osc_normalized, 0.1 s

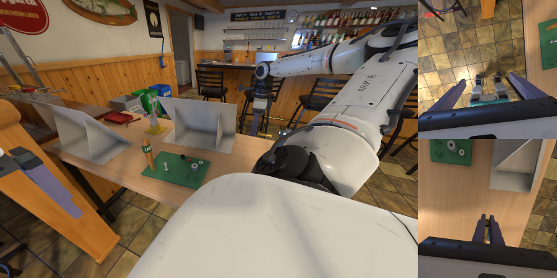R 143 -663 1054, 1 1 -100, 9 -100 -1, 11. L 371 -32 1156, 0 0 -100, 0 -100 0, 128. Base. Head -66 34. Camera 106 -81 1393, 34 -75 -57, -91 -41 0

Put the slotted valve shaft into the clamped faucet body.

[-0.008, -0.104, -0.018, 0.000, 0.000, 0.000, 0.88, 0.000, 0.000, 0.000, 0.000, 0.000, 0.000, -1.00, 0.000, 0.000, 0.000, 0.000, 0.000]
